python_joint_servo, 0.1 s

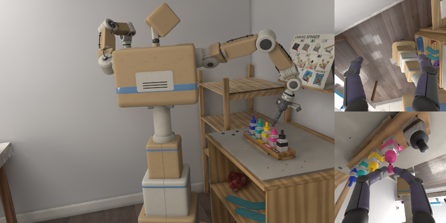R joints 45 116 -115 86 -23 46 -91, 2 -607 170, 14 38 -91, -94 35 0, 9, tips 0 -13 146, 0 13 146. L joints 138 13 -142 71 -72 55 -135, 454 280 450, 0 0 -100, 0 -100 0, 126, tips 0 75 146, 0 -74 147. Torso joints 628. Base. Camera -1634 -292 679, 96 15 -24, 14 -99 -8
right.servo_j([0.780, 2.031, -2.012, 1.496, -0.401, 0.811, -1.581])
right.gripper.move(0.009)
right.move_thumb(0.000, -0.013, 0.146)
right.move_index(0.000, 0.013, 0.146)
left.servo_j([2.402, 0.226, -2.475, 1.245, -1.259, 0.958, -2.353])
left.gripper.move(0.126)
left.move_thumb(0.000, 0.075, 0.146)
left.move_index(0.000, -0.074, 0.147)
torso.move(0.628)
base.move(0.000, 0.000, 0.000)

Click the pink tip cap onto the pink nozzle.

right.servo_j([0.784, 2.024, -2.020, 1.485, -0.397, 0.815, -1.581])
right.gripper.move(0.000)
right.move_thumb(0.000, -0.009, 0.144)
right.move_index(0.000, 0.007, 0.144)
